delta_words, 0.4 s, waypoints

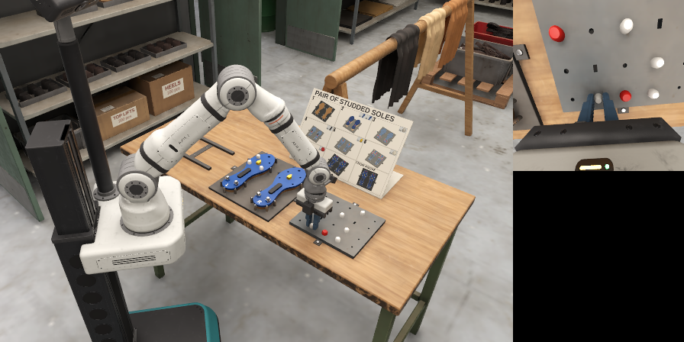R 188 1009 1067, 1 100 0, 76 -1 -65, 16. Base. Camera 1022, 0 59 80, 100 0 0

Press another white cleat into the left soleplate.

R left 1 up 10 close 16 B500500500
